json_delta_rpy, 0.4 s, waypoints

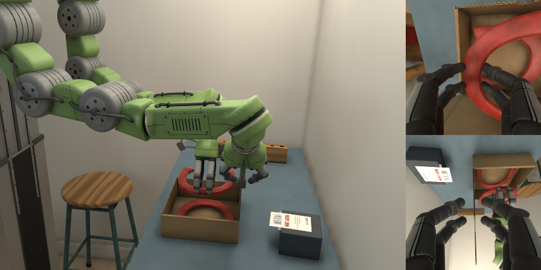R 637 -167 266, -1 66 -76, -100 -1 1, 25, tips 18 -21 146, 18 21 147, -18 21 147, -18 -21 147. L 526 -31 136, 0 -34 -94, -1 94 -34, 24, tips 18 20 146, 18 -20 145, -18 -19 145, -18 20 147. Base. Camera 640 -1012 670, -12 93 -35, 99 13 3

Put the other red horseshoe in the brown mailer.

{"right": {"position": {"x": 0.1, "y": 0.1, "z": -0.2}, "thumb": {"thumb_x": 0.0, "thumb_y": 0.2, "thumb_z": -0.1}, "index": {"index_x": 0.0, "index_y": 0.3, "index_z": 0.1}, "middle": {"middle_x": 0.0, "middle_y": 0.3, "middle_z": 0.1}, "ring": {"ring_x": 0.0, "ring_y": -0.3, "ring_z": 0.1}}, "left": {"position": {"x": 3.6, "y": 0.0, "z": -12.7}, "rotation": {"roll": 1.1, "pitch": 0.0, "yaw": 0.0}, "grip": 0.07, "thumb": {"thumb_x": 0.3, "thumb_y": -29.7, "thumb_z": -16.8}, "index": {"index_x": -1.0, "index_y": 36.0, "index_z": -17.0}, "middle": {"middle_x": -1.0, "middle_y": 35.0, "middle_z": -16.0}, "ring": {"ring_x": -0.5, "ring_y": -42.8, "ring_z": -27.5}}, "base": {"forward": -0.3, "left": 0.0, "turn_left": 0.0}}
